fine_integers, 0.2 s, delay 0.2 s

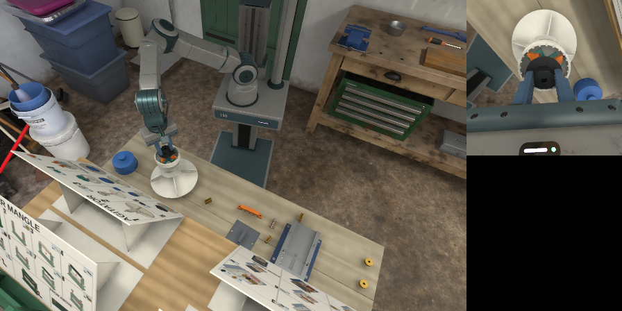R 558 -180 216, 0 0 -100, 73 -69 0, 31. Camera 1052 182 956, -57 -13 -81, -24 97 2
55791,-17950,21627,-28847,-12429,-21,3065

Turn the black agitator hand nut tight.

55903,-17861,21721,-31415,393,-10,69
